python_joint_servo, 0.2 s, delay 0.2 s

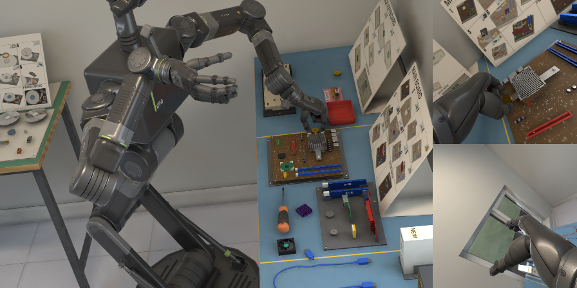R joints 93 62 -43 129 -140 90 -33, 455 -267 652, 87 49 1, 49 -87 -5, 96, tips 15 -12 123, 21 106 124, 4 106 125, -13 107 122, -28 104 102. L joints 52 69 -84 118 23 -65 90, 404 330 46, 0 -1 -100, -93 -36 0, 10, tips 17 -29 124, 16 -64 125, 7 -44 69, -10 -40 60, -21 -40 55. Torso joints 353. Base. Camera 1125 -1438 1435, -43 68 -59, 89 43 -16
right.servo_j([1.631, 1.075, -0.750, 2.255, -2.447, 1.562, -0.569])
right.gripper.move(0.096)
right.move_thumb(0.015, -0.012, 0.123)
right.move_index(0.021, 0.106, 0.124)
right.move_middle(0.004, 0.106, 0.125)
right.move_ring(-0.013, 0.107, 0.122)
right.move_little(-0.028, 0.104, 0.102)
left.servo_j([0.902, 1.209, -1.466, 2.066, 0.404, -1.132, 1.571])
left.gripper.move(0.010)
left.move_thumb(0.017, -0.029, 0.124)
left.move_index(0.016, -0.064, 0.125)
left.move_middle(0.007, -0.044, 0.069)
left.move_ring(-0.010, -0.040, 0.060)
left.move_little(-0.021, -0.040, 0.055)
torso.move(0.353)
base.move(0.000, 0.000, 0.000)

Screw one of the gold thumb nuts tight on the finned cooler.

right.servo_j([1.632, 1.074, -0.751, 2.256, -2.447, 1.564, -0.569])
left.servo_j([1.059, 1.340, -1.638, 1.953, 0.755, -0.527, 0.737])
left.gripper.move(0.000)
left.move_thumb(0.015, -0.041, 0.120)
left.move_index(0.017, -0.051, 0.121)
left.move_middle(0.007, -0.044, 0.065)
left.move_ring(-0.010, -0.041, 0.057)
left.move_little(-0.021, -0.041, 0.052)
